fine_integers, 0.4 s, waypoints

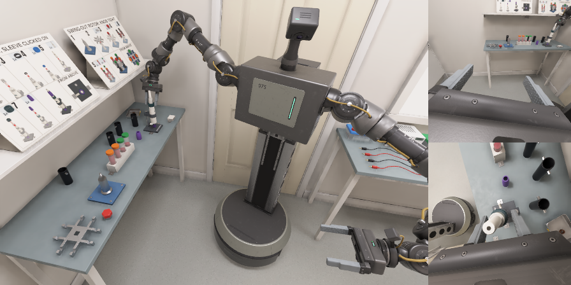R 163 -731 185, 39 14 -91, 33 -95 0, 50. L 511 350 230, 31 -93 -20, -94 -27 -20, 110. Base. Camera 972 235 828, -67 -42 -61, -55 83 4
16263,-73142,18484,-29568,-4950,-6483,4964,51123,34988,22990,15205,-13619,14473,11000,0,0,0

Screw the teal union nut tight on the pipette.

16323,-73053,18485,-29497,-5157,-6523,2455,51110,34982,22992,15204,-13619,14474,11000,0,0,2
